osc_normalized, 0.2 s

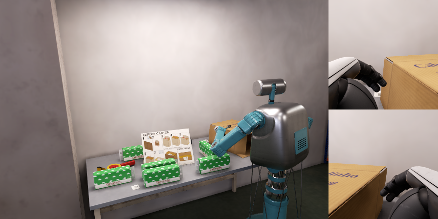R 470 -453 942, 37 65 -66, 93 -22 29, 69, tips 15 5 125, 21 89 126, 4 89 125. L 537 -24 943, 15 -74 -66, -95 7 -30, 70, tips 15 -5 124, 21 -89 125, 4 -90 125. Base. Camera -745 1531 1607, 80 -57 -21, -59 -81 -5

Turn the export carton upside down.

[0.000, 0.000, 0.000, 0.000, 0.000, 0.000, -0.45, 0.000, 0.000, 0.000, 0.000, 0.000, 0.000, 0.000, 0.000, 0.000, 0.002, 0.000, 0.000, -0.001, 0.002, 0.008, -0.45, 0.000, 0.000, 0.000, 0.000, 0.000, 0.000, 0.000, 0.000, 0.000, 0.000, 0.000, 0.000]
